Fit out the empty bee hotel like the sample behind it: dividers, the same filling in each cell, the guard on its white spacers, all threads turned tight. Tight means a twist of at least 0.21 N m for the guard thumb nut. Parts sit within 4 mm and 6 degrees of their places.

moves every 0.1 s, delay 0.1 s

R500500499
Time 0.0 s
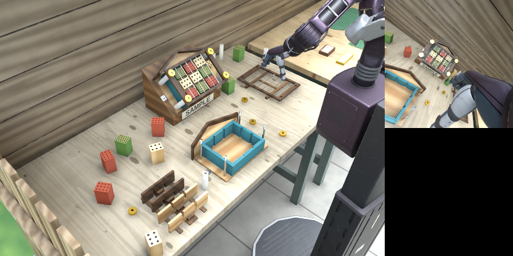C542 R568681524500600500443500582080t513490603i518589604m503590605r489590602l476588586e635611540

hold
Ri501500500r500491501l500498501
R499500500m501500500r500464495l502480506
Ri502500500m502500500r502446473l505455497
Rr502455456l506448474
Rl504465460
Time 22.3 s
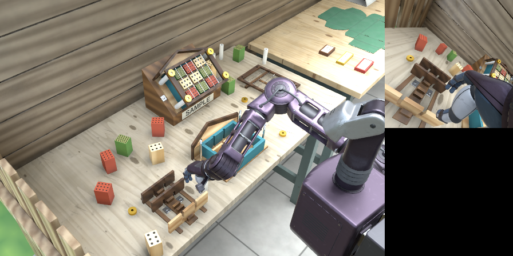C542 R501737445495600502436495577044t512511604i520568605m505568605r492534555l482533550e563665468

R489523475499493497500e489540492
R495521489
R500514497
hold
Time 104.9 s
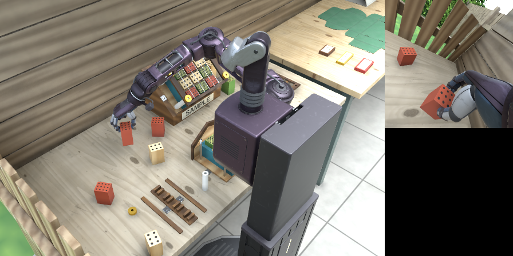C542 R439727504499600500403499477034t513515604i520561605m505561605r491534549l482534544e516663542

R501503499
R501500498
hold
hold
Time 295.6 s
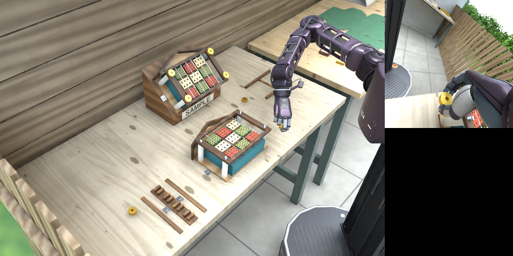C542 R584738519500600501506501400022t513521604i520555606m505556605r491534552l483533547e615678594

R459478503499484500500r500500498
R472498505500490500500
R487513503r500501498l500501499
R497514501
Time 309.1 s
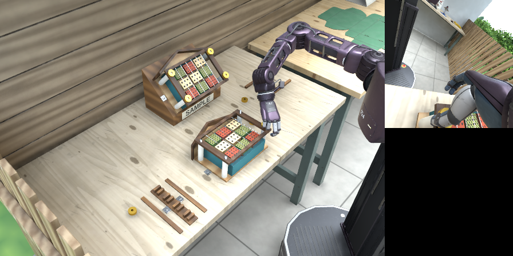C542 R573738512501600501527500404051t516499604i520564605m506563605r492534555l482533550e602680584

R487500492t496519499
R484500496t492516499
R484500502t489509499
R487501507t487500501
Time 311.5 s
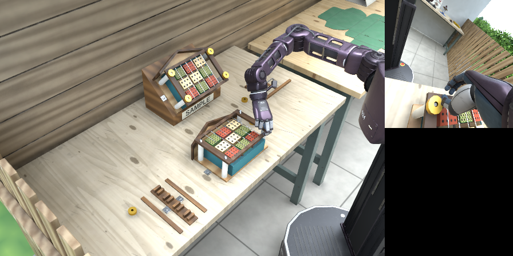C542 R566737513501600500527500404013t518538598i520564605m506563605r492534555l482533550e600681582

R513503511t488465506
R516503507t492459505
R517503501t494456504e506496506
R515503497t501455503
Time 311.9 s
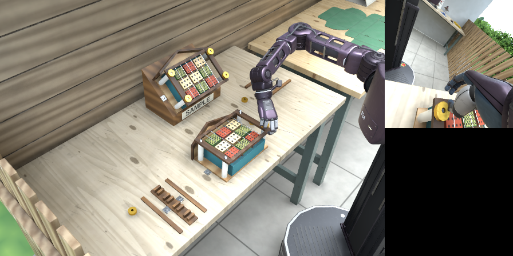C542 R570737514500600500527500404014t502536598i520564605m506563605r492534555l482533550e603681585

R510503494t510457502
R504503493t516459501
R496504494t522464501
R490504496t525469500
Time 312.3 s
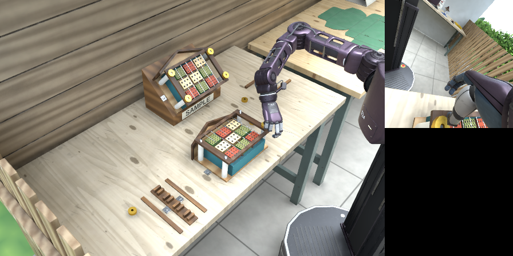C542 R574737509499600500528500404036t495515601i520564605m506563605r492534555l482533550e602679584

R485504502t525475499
R482505507t523479497
R480505514t520482497
R481505521t515485497
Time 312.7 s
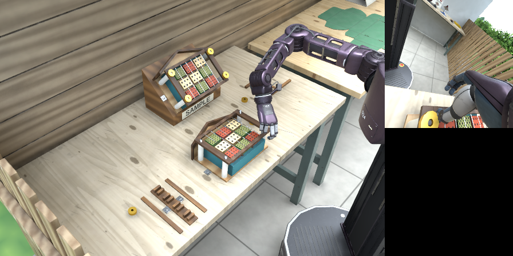C542 R568737507500600501528501404037t516514604i520564605m506563605r492534555l482533550e599680581

R485505529t509483497
R493504533t504481499
R505502529t502473501
R515499524t502467504e516495516
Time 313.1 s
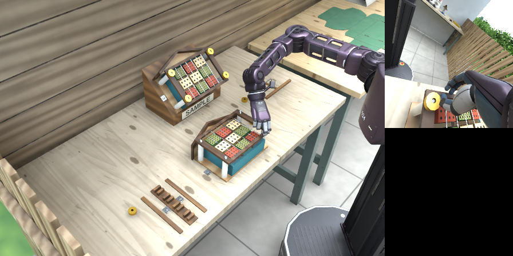C542 R564738513500600500527500404013t522538596i520564605m506563605r492534555l482533550e600681582

R514498519t502462506
R510498517t504461507
Rt506460507
Rt506459507
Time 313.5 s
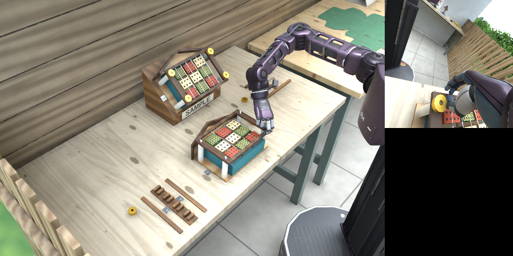C542 R567738515500600500527500404010t509540595i520564605m506563605r492534555l482533550e603680585

Rt506458507
R501496515t508456507
R501493515t508455507
R500488515
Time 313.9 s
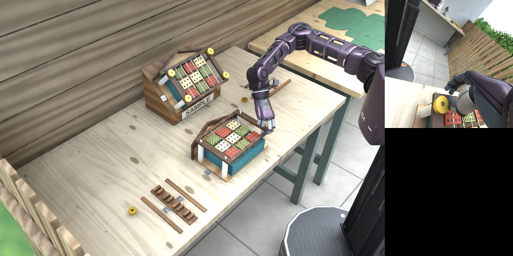C542 R568737515501600500528500404010t506541596i520564605m506563605r492534555l482533550e603680585

R500483515t507454506
R502486513t506460503
Rt499501500
Rt498515501
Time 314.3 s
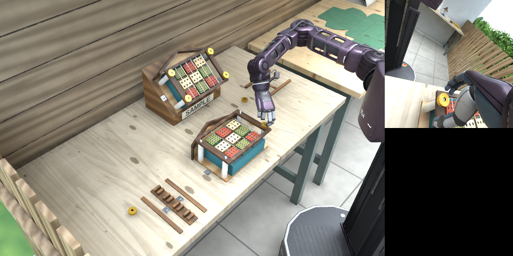C542 R568733521500600500527500404054t513497602i520564605m506563605r492534555l482533550e605679587

Rt499517502
Rt502510501
hold
Rt501500500i500502500m500503500
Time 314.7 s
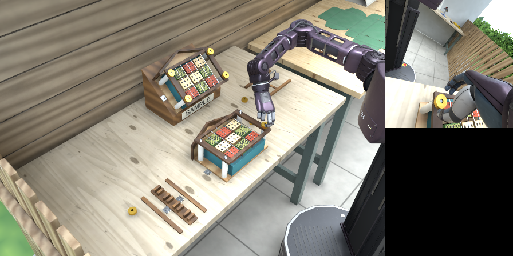C542 R568732519500600500527500404037t512513605i520564605m506563605r492534555l482533550e605678586

R500499499
R500499499500499500500
hold
hold
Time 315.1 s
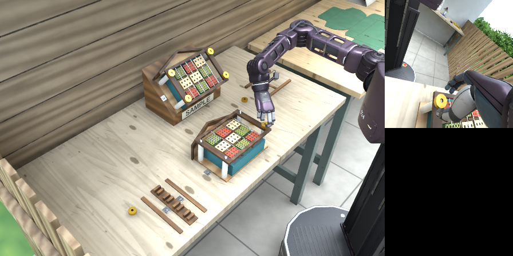C542 R568732519500600500528500404040t513513604i520565605m506566605r492534555l482533550e605678586

R501504498t500501500
R501510498t500507499i499497500m500497500
R501512499500500501500t500502500i500498500m500498500
R501511499t501509499i500495500m500496500l500500499
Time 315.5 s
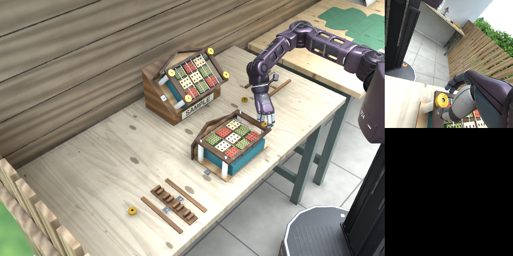C542 R568734519500600500528500404038t513514604i520565605m506566605r492534555l482533550e604679586

R501507499t500498500i501500500m500499500l501500500
Ri500501500
Ri500502500l500500501
hold
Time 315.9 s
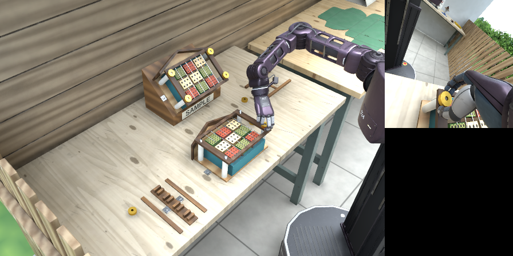C542 R568737519500600500528500404034t513516604i520563605m506563605r492534555l483533550e604681586

hold
Rt504511501i498494501m497494502
Rt504516500i498489499m498489498
Rt503517499i499489498m498489497
Rt503521496i499487496m500488495
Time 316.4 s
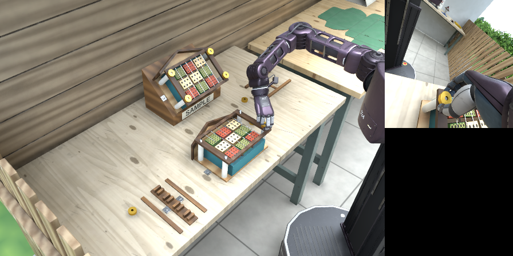C542 R568737519500600500528500404025t515521605i519559606m503558606r492534555l482533550e604681586

Rt503524494i499487497m500488495
Rt503525493i499487496m501488494
hold
Rt503525493
Rt504525493
Rt505525493
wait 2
R502500499499512500500
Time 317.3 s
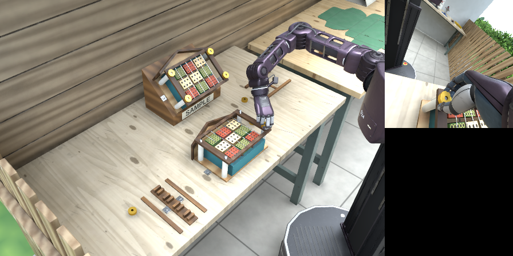C542 R567737519500600500528501404021t515522606i519557605m503554604r492534555l482533550e604681586

R502500499499524500500
R502499499499531500500e517494514
R500499499499531500500
R499499499499531500500
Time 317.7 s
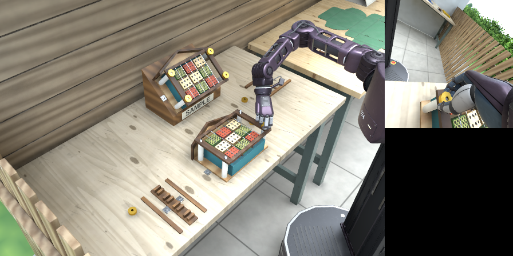C542 R568737519500600500508500400020t515522607i519555605m503555604r492534555l482533550e608680589

R499499500500530500500
R499499499500528500500
R498499499499525500500
R498499500499518501500
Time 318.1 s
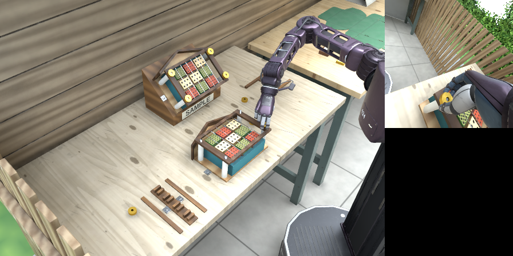C542 R569737519500600500464500407020t511522606i520554604m504557604r492534555l482533550e613678592

R497499500500513501500t511525493e503496502
R497499501500510500500t515524493
R500500499500497500500t517524493
Ri498492497
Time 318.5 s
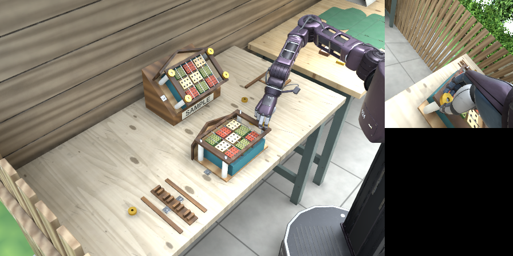C542 R569737518500600499447499415020t510522606i520553604m504557604r492534555l482533550e614677593

hold
hold
hold
R499496503t498500500i500498499m500495498
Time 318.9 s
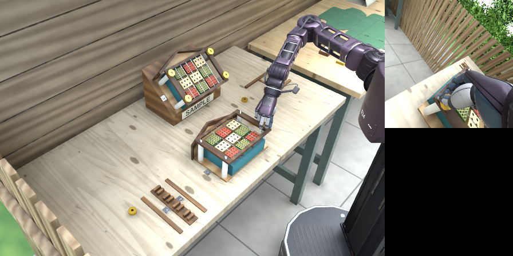C542 R569737517500600499452499412000t527540602i519550603m504554603r492534555l482533550e613677593

R500492503t498489504i500502501m500502501
R500489503t499486504i500504500m500504500
R500487503t499486503i500505500m500505500
R499484508t497479502i500510501m500510501
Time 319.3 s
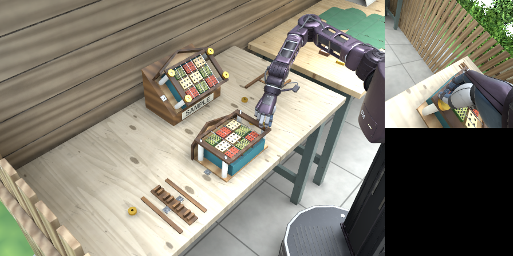C542 R568735518500600499451499413005t526536603i519552604m504556604r492534555l482533550e614676593

R497481515t492476501i501518502m501518502
R495486532t490480500i501514501m501513501
R492493548t491489499m501505500
R491502557t494496499i500502500m501499500
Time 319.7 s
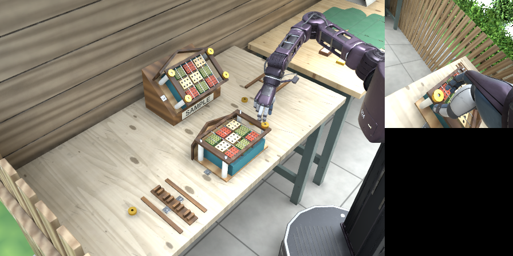C542 R567729525500600499451499413045t520512605i520568605m504571605r492534555l482533550e619675596

R491509557501500500500
R492523549t498500500
R493537538t498500500
R495549524501501500500
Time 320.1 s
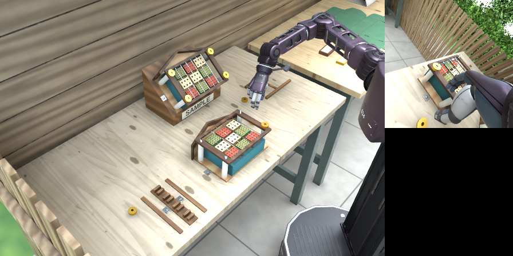C542 R564731545500600499451499413050t514508604i520570605m505571605r492534555l482533550e629678601

R498553512
R500545503
R501531500
R500516498
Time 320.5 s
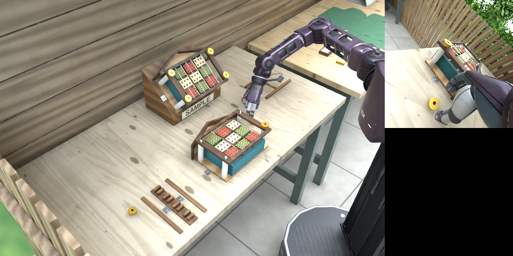C542 R562752554500600500451500413049t513508604i520570605m505570605r492534555l482533550e628683600

hold
R501500499
hold
hold
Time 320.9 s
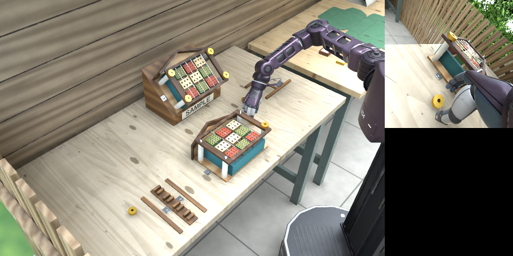C542 R562756554500600500451500413049t513508604i520570605m505570605r492534555l482533550e627685599

hold
hold
R500499499
hold
R500499498
R500499498
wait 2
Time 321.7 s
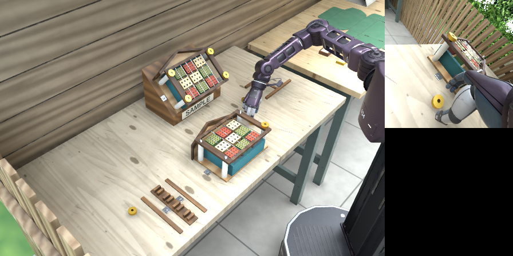C542 R562756554500600500451500413049t513508604i520570605m505570605r492534555l482533550e627685599

R501507499t500505500i500495500m500495500e495500498
R501515498500499500500
R501520498t500505500m500495500
R501519498t500504500i500495500m500495500
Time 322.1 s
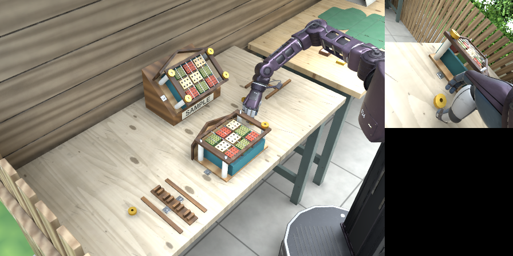C542 R562760553500600500451500413042t513512604i520566605m505566605r492534555l482533550e625685599

R501511499t500504500i500495500m500495500
R501504499t500504500i500495500m500495500
Rt500504500i500495500m500495500
Rt500504500i500495500m500495500
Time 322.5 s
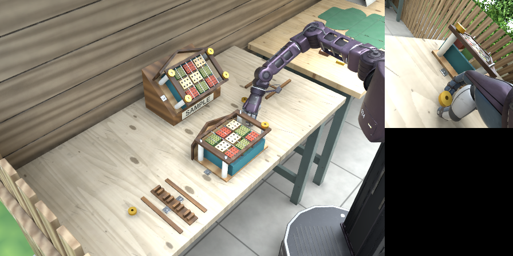C542 R562764553500600500451500413032t513516604i520561605m505561605r492534555l482533550e624687598

Rt500504500i500495500m500495500
R500500499t500504500i500495500m500495500
Rt500499500i500499500m500495500
R500498499t500504499i500498499m500498499l500500499
R501488499t500509498i500496499m500497498r500500499l500500498
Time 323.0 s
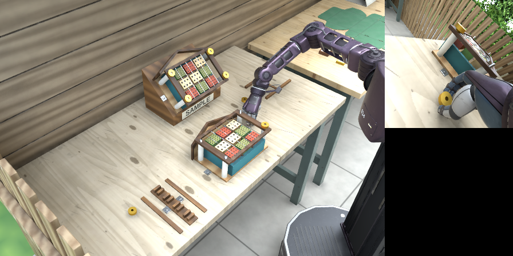C542 R562764553500600500451500413025t513518605i520556606m505556606r492534555l482533550e624687598

R501475499t501513498i500495499m500497498r500500497l501500498
R500459499t501509498i500496499l501500498
R500450499t501509498i499495498m500495498l501500498
R498445497t501510498i499494498m500494498r500500498
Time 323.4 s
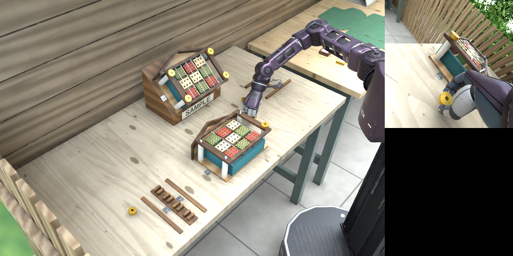C542 R562755553500600500451500413023t513520604i520556605m505556605r492534553l482533548e627684600

R494445493t501512498r500500498l500500498
R485451486t501512497r500500498
R475462478r500500498l500500498
R466478471r500500498e463487482
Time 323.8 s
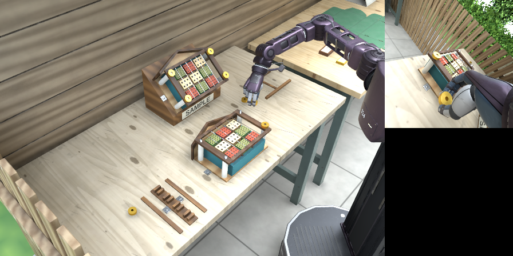C542 R560734551499600500451500413023t513520605i520555605m505555605r492534551l482533546e628679600

R464494469e458491478
R474507478500501500500r500501498l500501498e471496483
R488515489e485504491
R498511497
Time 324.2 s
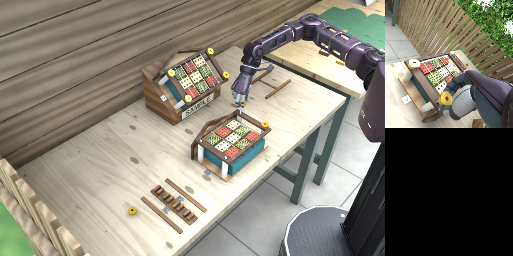C542 R547730540501600500451500413022t513520604i520555605m505556605r492534549l482533544e614676593

R501505499
Rr499501499l500501499
hold
hold
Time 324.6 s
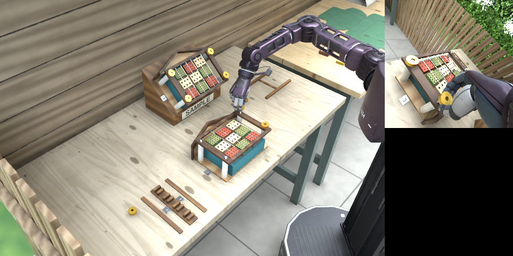C542 R546733540500600500451500413022t513520604i520555605m505556605r492535548l482534543e612677592

R501500499
R501502498501500499500
R501503498
hold
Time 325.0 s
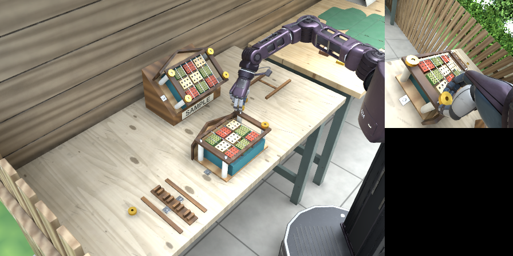C542 R546733540500600500451500413022t513520604i520555605m505556605r491535547l482535542e612677592

R500502499500500499500
R501502499
R501502499
R501501499
